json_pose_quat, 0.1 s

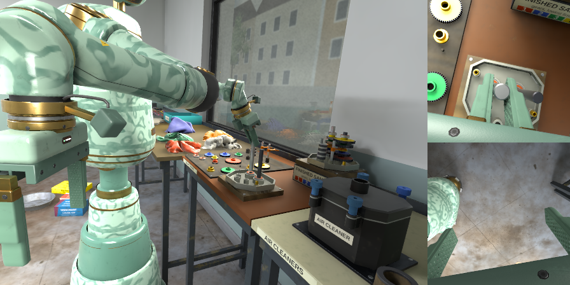R 141 -580 165, 0 0 -100, 0 -100 0, 110. L 521 -3 160, 46 19 -87, 37 -93 0, 14. Base. Camera 322 -858 338, 5 98 -21, 100 -4 6
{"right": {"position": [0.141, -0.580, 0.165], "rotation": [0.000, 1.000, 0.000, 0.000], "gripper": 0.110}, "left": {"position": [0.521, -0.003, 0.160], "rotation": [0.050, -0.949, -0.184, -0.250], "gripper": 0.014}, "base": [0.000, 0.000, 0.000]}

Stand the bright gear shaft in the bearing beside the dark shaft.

{"left": {"position": [0.520, -0.003, 0.150], "rotation": [0.049, -0.949, -0.184, -0.251], "gripper": 0.000}}
